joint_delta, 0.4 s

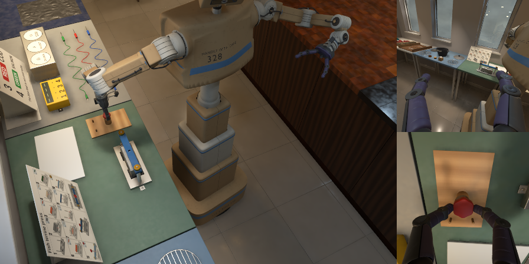R joints -35 67 -117 83 63 -16 93, -241 -501 74, 0 0 -100, 98 -19 0, 35, tips 0 -25 146, 0 26 146. L joints 16 63 8 96 -78 51 137, 346 301 449, 17 -97 -14, -96 -20 19, 126, tips 0 75 146, 0 -74 147. Torso joints 723. Base. Camera 1051 -881 1528, -49 38 -78, 59 81 3

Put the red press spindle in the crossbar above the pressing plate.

R471541487563550515459485t500517495i500475492 B500500500
